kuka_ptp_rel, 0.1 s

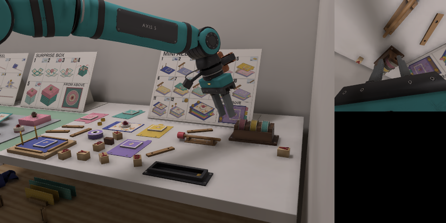R joints 1 18 86 -11 61 8, 893 -49 93, 27 -18 -95, 10 98 -16, 37. Base. Camera 280 -690 345, 51 82 -27, 84 -54 -5

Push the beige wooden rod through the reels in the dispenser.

PTP_REL {A1 -1.89, A2 -1.61, A3 2.89, A4 -4.64, A5 -1.55, A6 10.98}
GRIP(39.7)
